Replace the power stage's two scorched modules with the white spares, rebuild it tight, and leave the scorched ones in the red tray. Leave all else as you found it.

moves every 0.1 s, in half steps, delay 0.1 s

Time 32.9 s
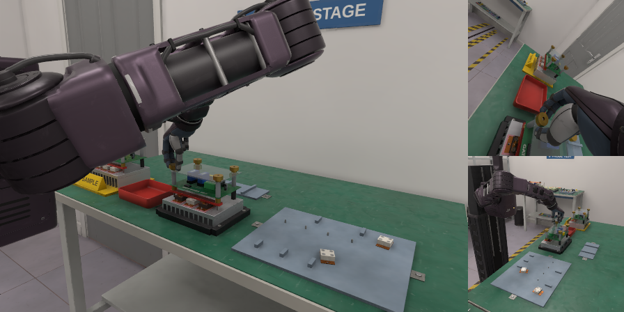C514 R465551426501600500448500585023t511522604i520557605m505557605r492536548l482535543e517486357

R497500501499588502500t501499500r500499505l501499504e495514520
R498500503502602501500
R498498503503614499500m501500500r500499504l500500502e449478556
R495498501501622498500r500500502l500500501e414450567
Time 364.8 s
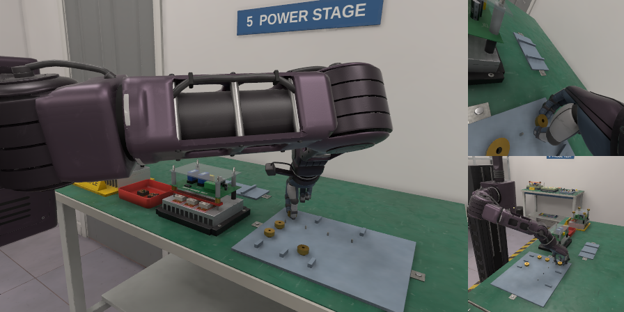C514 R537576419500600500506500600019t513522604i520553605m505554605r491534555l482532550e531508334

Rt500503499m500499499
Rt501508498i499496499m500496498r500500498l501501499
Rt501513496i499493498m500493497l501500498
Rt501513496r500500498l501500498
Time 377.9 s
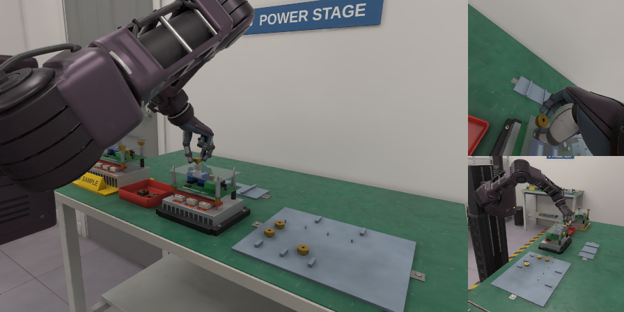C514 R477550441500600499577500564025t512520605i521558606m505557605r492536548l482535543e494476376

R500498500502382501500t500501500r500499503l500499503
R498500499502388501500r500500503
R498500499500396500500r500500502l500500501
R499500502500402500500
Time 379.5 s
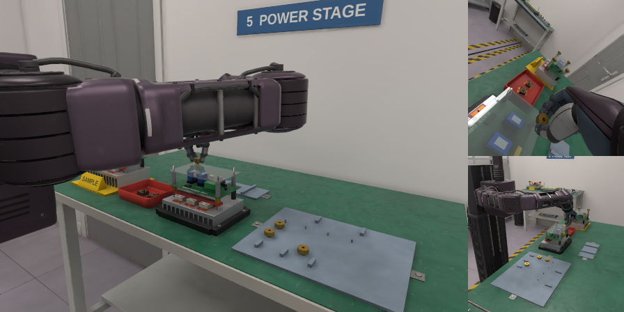C514 R478550441501600499425501566014t513527604i519554605m505554604r492534554l482533548e517507366

R496498500502604501500t501516495i499492498m500491497r500500498
R496498500502602501500t501517494i499492498r500500498l501500498e481430500
R497498501502604501500r500500498l500500498e466436517
R499498502500608500500r500500498
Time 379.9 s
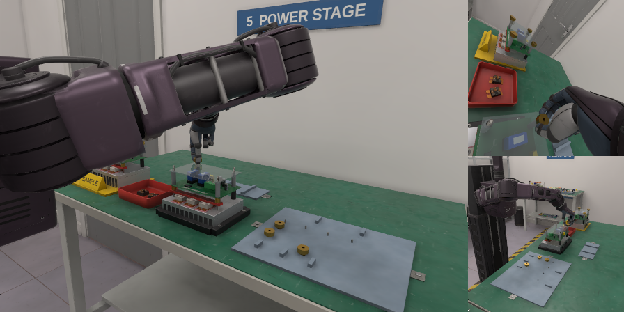C514 R477550440501600500485500599014t513527604i520553605m505554605r492533551l483533546e517494362

R499498502500616500500
R497498501500620500500m499490496r499501498l500501499e428462559
R497500501502624501500e400444566
R497500501500624500500e375434566
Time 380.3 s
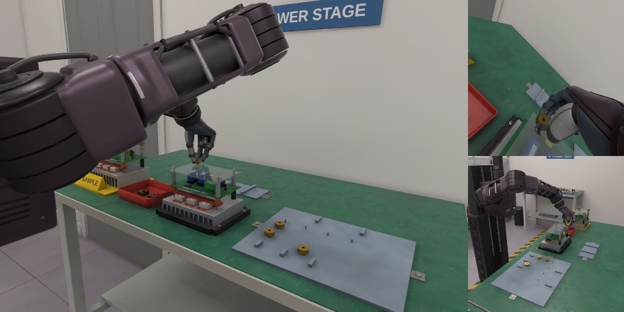C514 R477550441500600499550501587014t513527604i520553605m505554605r492534549l482533544e507486370

R500498500501624498500e382464562
R500498500501622498500t502516495m500493497r500501499l500501499e381484555
R500498500501592498500t501507498i499497499m500497499e408494538
R498498499500548500500t500499500i500501500m500501500r500499500l500499500
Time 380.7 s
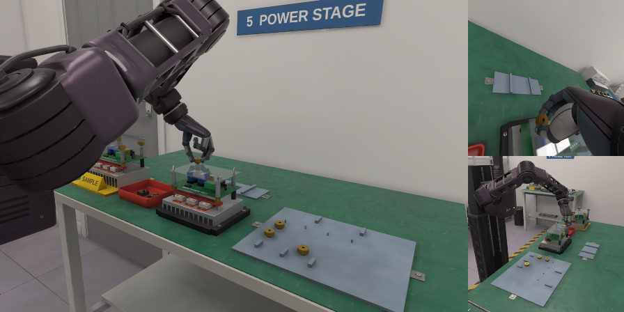C514 R477550441500600500599500512014t513526604i520552605m504552604r492535548l482535543e485477382

R499498497500482500500t500498500i500503500m500503500r500499501l500499501e514496492
R501500498500424500500t500497500i500504500m500503500e568496468
R501498498500388500500
R498500499499378502500i500501500e602504442
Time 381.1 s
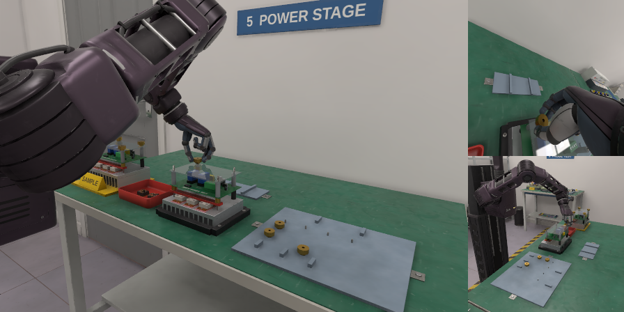C514 R477550441500600500598500521019t513523604i520555605m504556605r492534549l482534544e484476382

R497498498499374502500e617534436
R497500498502374501500t500499500
R498500499502380501500i500501500m501501500r500500503l500500501
R498500499502386501500t500498500l501498503
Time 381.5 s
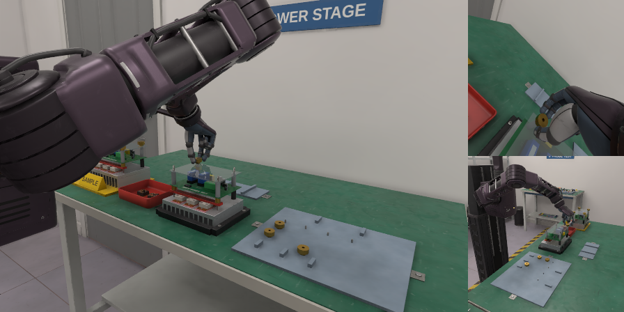C514 R478550441500600499542500591022t513522604i520557605m504557605r492534549l482534544e504480370

R496498500500392500500m501501500r500499503l501499504
R497498501502400501500r500500502
R496498502502404501500r500500502l500500502e538572487
R499498502502402501500r500500502e533606499
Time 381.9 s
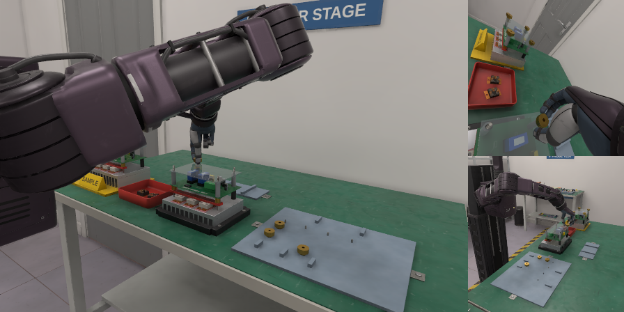C514 R477550441500600499473501596025t512521604i520558605m505558605r492533553l482533548e515487362

R500500500500396500500l500500501e516620516
R500502500500390500500t500504500i500497500m500496500r500501502l500500501
R496500500500384500500
R494498499502398501500t500504500i500497500m500496500e452524562
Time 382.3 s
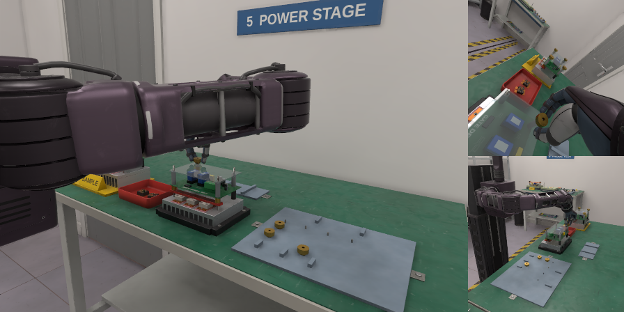C514 R478550441500600499417500556021t513522604i520556605m505556605r492534555l482532549e518507365

R496498500502436501500t500504500i500497500m500497500
R498498499501496498500t501500500i500501500m500501500
R498500499499558497500t501507498i499499500m500498499r500500499
R498500499499600497500t501514496i499496499m500495498r500500497l501501498e546466441
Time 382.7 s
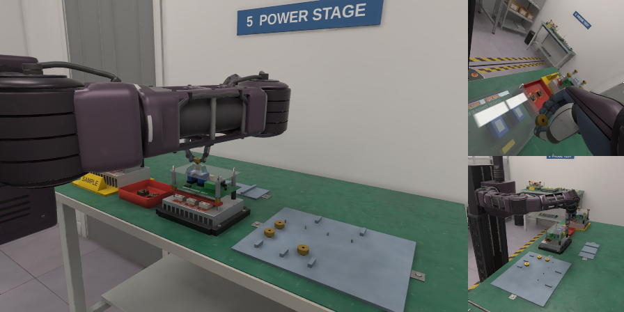C514 R477550441500600500405500530018t513523605i520554605m505554605r492534556l482532550e512511373

R497498498501612498500t502518494i499492498m499492497
R497498498503610499500t503518493i499492497m499491496l501500498
R496498500502604501500t503518493i499490497m500490496r500500498l500500498e503428476
R496498500502602501500t503518494r500500498
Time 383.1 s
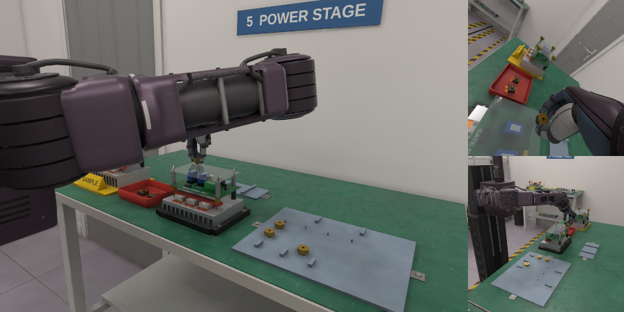C514 R478550441501600500449501586014t512527604i520554605m505552604r492534553l483533547e519502363

R496498500500604500500r500500498l500500498e470428512
R496498500500606500500r500500498
R496498500500614500500e448458544
R495498501501620498500t504518493r500500498l500501498e433464558
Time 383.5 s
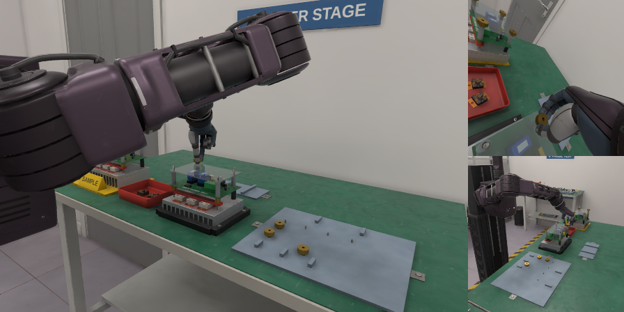C514 R478550441500600499516501599014t511527604i520553605m506552604r492534550l482533545e514489364

R495498501501624498500e407452566
R496498500499624497500e381438567
R497498501499624497500t505519493r500501499l500501499e377452562
R499498502499626497500e377474559
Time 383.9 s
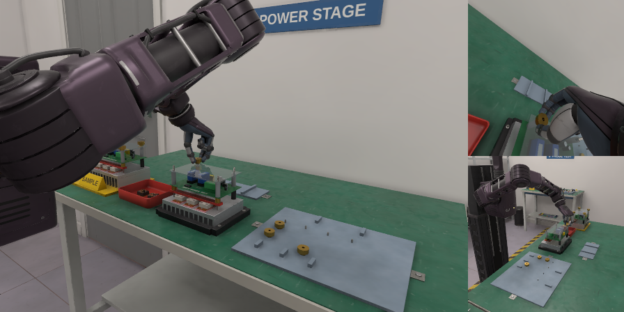C514 R477550440499600500583501556013t512526604i520553605m506552604r492534549l482534544e498480375

R497498501501606498500e394490546
R497498501501562498500
Rt505519493m499492497r499501499
R499498502
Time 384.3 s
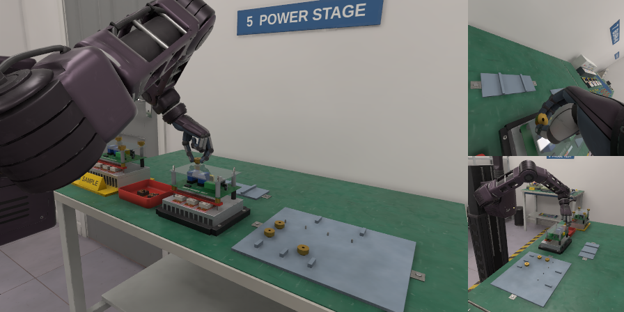C514 R477550441500600501600500502014t512526604i520553605m506552604r492535548l482535543e479477384

hold
hold
R500500500
hold
hold
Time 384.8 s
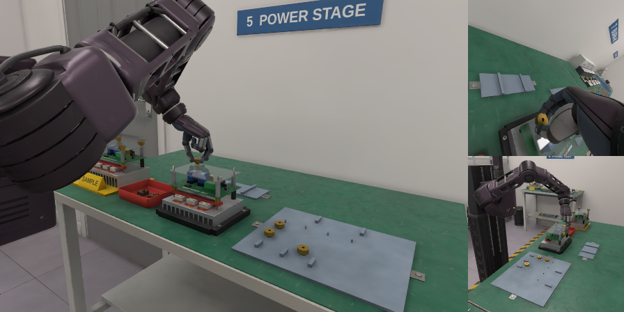C514 R477550440501600501600499501014t513526604i520553605m505551605r491536547l482535543e479477384

hold
R497498501500502500500t503517494i498492497m499493497
R497498501499496502500t501508498i499497499m500497499
R498498499497458501500t500499500i500501500m500501500e538498483
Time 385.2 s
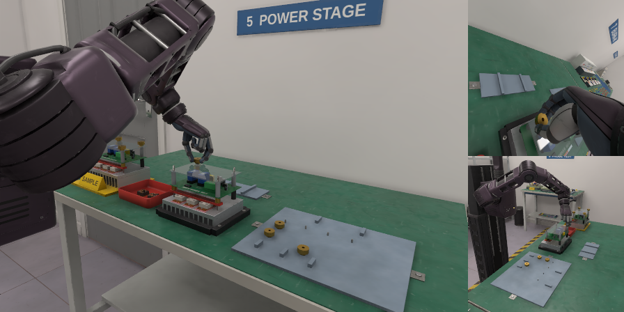C514 R477550440501600501600499501014t513526604i520553605m505551604r491536547l482535543e479477384

R500498500497412501500t500497500i501502500m501502500
R500498500500384500500t500496500i501504500m500504500
R497498498500376500500i500503500e607514440
R495500497500376500500i500501500e621546437
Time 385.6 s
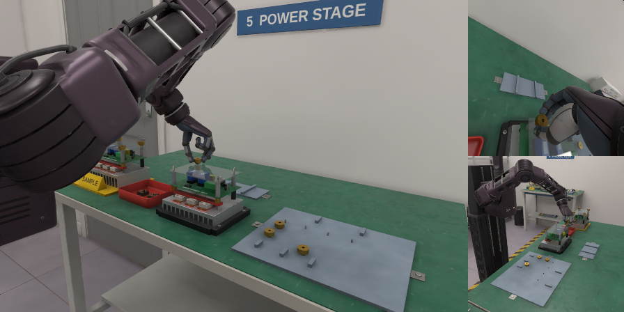C514 R478550441500600500589500546020t513523604i520556605m505554605r491536547l482535543e489475378

R498500499499378502500t500499500m500502500r500500501l500500501
R500500500499384502500
R498500499500388500500r500500502l500500502e559530451
R498500499502396501500i500501500m500501500r500500503l501498504
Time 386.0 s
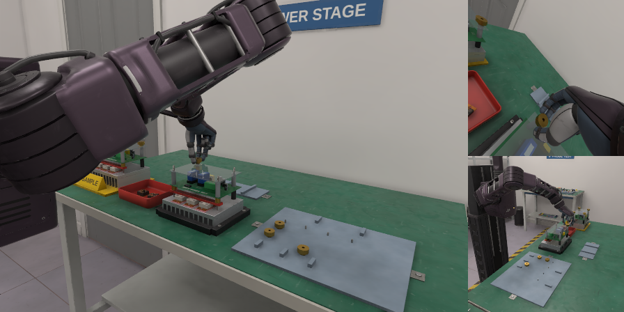C514 R477550440500600499527501596023t513521604i520557605m505557605r491536548l482535544e509483367

R499500502502402501500r500500503l500499503
R498500503501406503500t500499500r500500503l500500502e537584492
R499500502500402500500r500498503l500500502e529616506
R500500500500396500500t500502500i500499500m500498500r500498504l501499503e508620526
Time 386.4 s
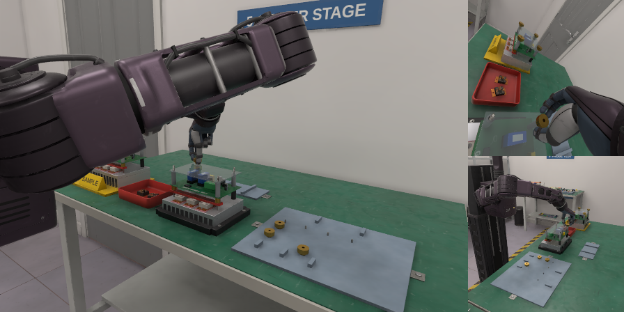C514 R477550440500600500468500595024t513521604i520558605m505558605r491535551l482534547e517492362

R499502497500390500500t500504500i500496500m500496500
R496500500500382500500m500496500e453546563
R494498499503406499500t500504500i500496500m500496500
R496498500501450498500i500497500m500501500
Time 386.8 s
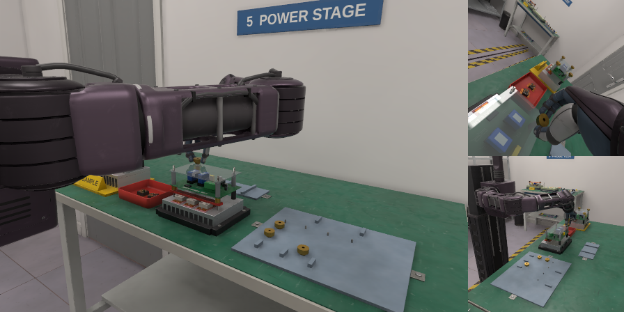C514 R478550440500600499414500551020t513523604i520556605m505556605r491533555l482533550e515510369

R498500499501518498500t500504499i499499500m500499499
R500500500499576497500t500512497i499496499m500495498r500500498l500500498e538476455
R498498499501608498500t501513496i499496498m500494498l501500498
R498498499500612500500t501514496i499494498m500493498r500500497l501500498
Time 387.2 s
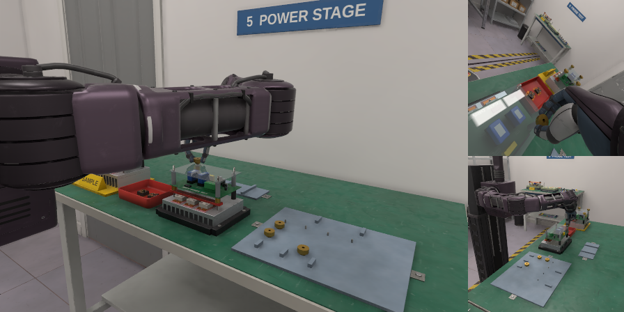C514 R477550441500600500409501542016t513525604i520553605m505554605r491533555l482533549e515510369

R496498500502608501500t502515495i499493498m500491497l501500498e514432464
R496498500502604501500t502516494i499492497m499490496r500500498
R496498500502600501500m499491496r500500498l500500498e479422499
R497498501502604501500r500500498l500500498
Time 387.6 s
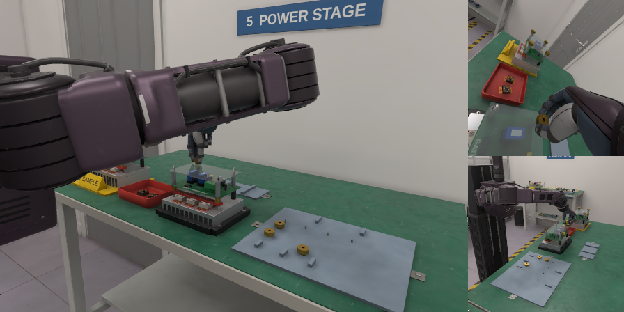C514 R477550440501600500461501592014t513527604i520552605m505554605r492533552l483533547e519497362

R498498499500610500500t503516494r500500498e457452533
R497498501500616500500
R497498501500622500500r500501498l500501498e425460560
R497498501500624500500e400446566
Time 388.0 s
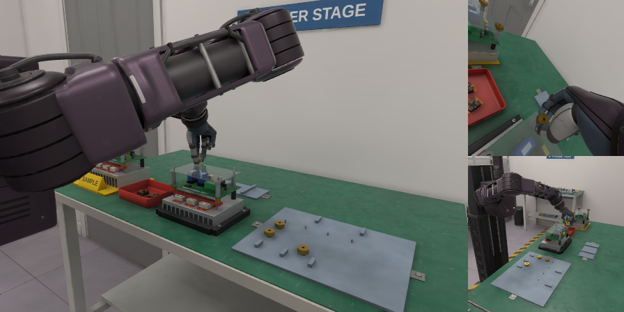C514 R477550440500600499531501595013t513527603i521553604m504553604r492533550l482533545e511487367

R498498499501626498500t502514495e374432565
R500498500501624498500m500493497r500501499l500501499e381462560
R498498499501622498500t501514495e381482555
R498498499500592500500t500507498i499497499m500497499e408492538
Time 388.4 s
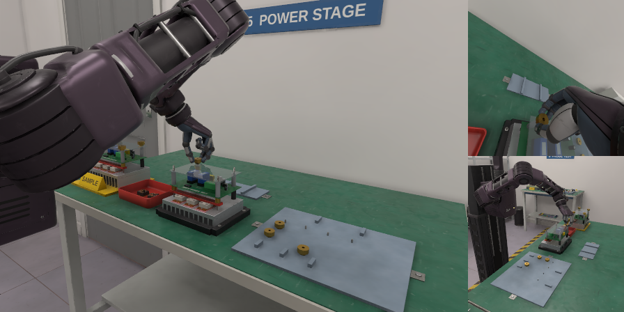C514 R477550441500600500591500540013t514527604i521552604m504553604r492534548l482534543e490477379

R498496499500546500500t499500500i500501500m500501500r500499501l500499501
R499498497500482500500t500498500i500503500m500503500e514496492
R499498497500424500500t501497500i500503500m500503500e568498468
R499498497500388500500
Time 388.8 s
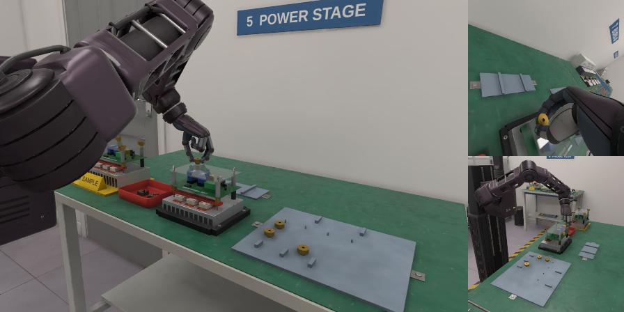C514 R477550441500600500600500505017t513525604i521554604m504555604r492534549l482534544e479476384

R499498497500376500500i500501500m500501500e603504440
R497498498500376500500e617532436
R497500498502374501500t500499500
R498500499502380501500t499498500i500501500m500501500r500500502l500500502
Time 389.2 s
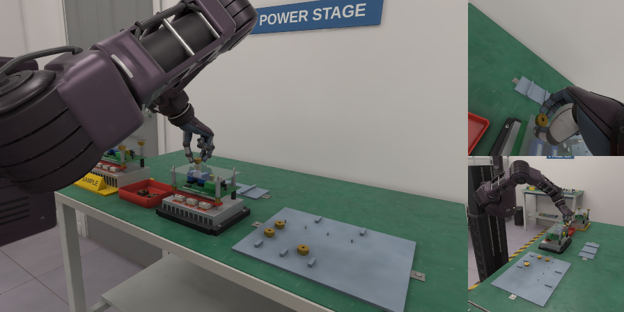C514 R477550440500600499567500574021t514523604i521556604m504557604r492534549l481533544e499478374

R498500499502386501500i500501501r500499502
R497500501499392502500i499501501m501501501r500501504l501500502
R499498502500400500500t499499501i499501501r500500503
R498498503502404501500l500500501e536568486
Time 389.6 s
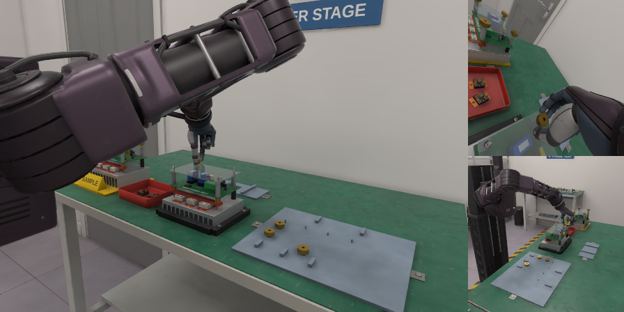C514 R477550440500600499505501600023t513521604i521557605m504557604r492533551l481533546e513485363

R496498502502404501500r500500502l500500501e532606500
R498500499500398500500l500500501e517624519
R501500498500390500500t500506500i500494500m500495500r500500502l501499503
R498502499500382500500
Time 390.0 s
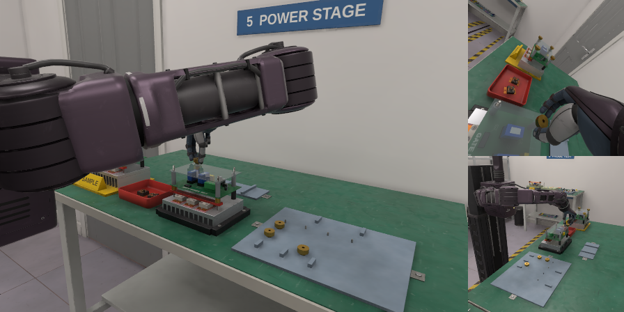C514 R477550441500600499444501583025t513520605i520558606m505558605r492533554l482533547e519503363

R493500500502396501500t500503500i500497500m500497500r500500501l500500502e451524559
R494498499502436501500t500504499i500498499m500498499
R498498499501496498500t501511496i499496498m500496498r500500498l500501498
R500500500499560497500t501517494i499493497m500494497
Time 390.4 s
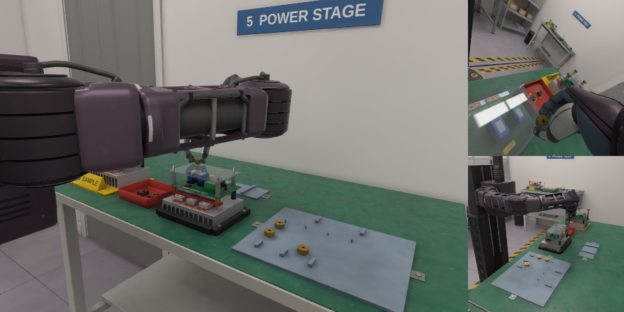C514 R477550441499600500403499523018t513523605i520553606m505554605r492533556l482533550e512511373

R498498499499600497500t501519493i499492497m499493496r500500497e546466441
R497498501501614498500m499492496l501500498
R497498501503610499500t501518493i498491497m499490496r500500498
R497498501503604499500r500500498l500500498e501420475
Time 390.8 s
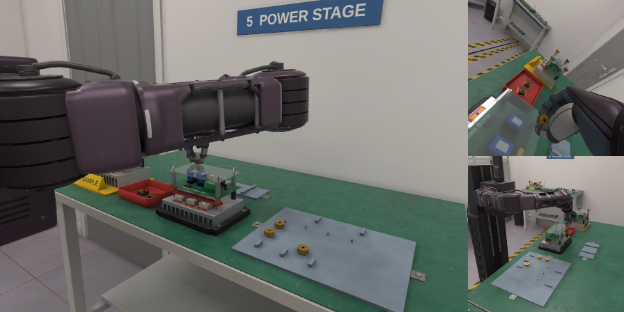C514 R477550440501600499428501569014t513527604i520552605m505554604r492533553l482533547e518506365

R497498501502600501500r500500498l500500498
R499498502499604502500e470428512
R500498500500608500500t502518494r500500498l500500498
R500498500500614500500
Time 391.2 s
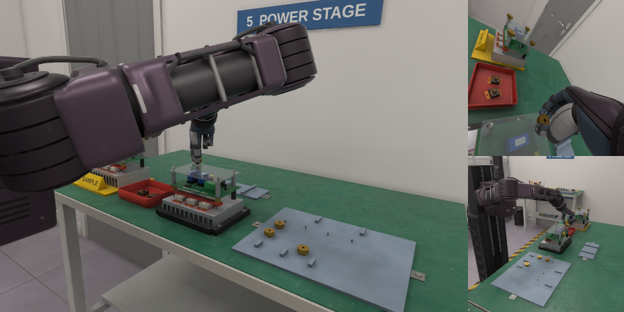C514 R477550440500600500480500598013t513527604i519552605m505553605r492533550l482533545e516491363

R500498500500618500500e437468556
R500498500500622500500t501517494i499490497r500501499l500501499e412452562
R499498497501626498500e380434566
R499498497501626498500e377452562
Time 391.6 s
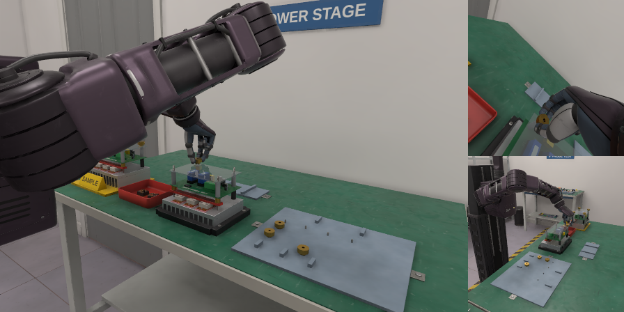C514 R477550441499600499553501585013t514527604i519552605m505553605r492533549l482534544e504484373

R500498496501626498500e379476559
R499498497500602500500r499501499l500501500e397490544
R498498496500560500500
hold
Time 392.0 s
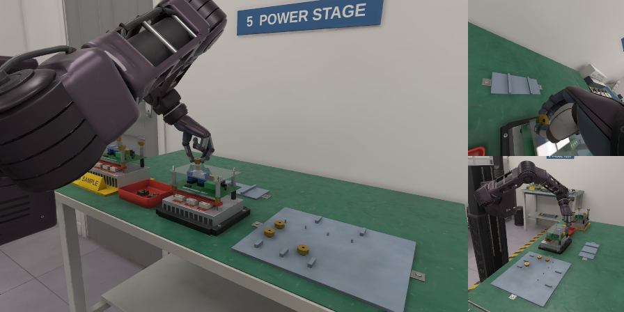C514 R477550441500600500599500510013t514526604i520552605m505552604r492534548l482535543e481477383

R499498495
Rt499517494i498491497m500492497r500501499
Rt499514496i499493498m500494498
R498498496499500502500t500505498i500497499m500498499r500501500
R498498496499498502500t500499500i500501500m500501500r500499500
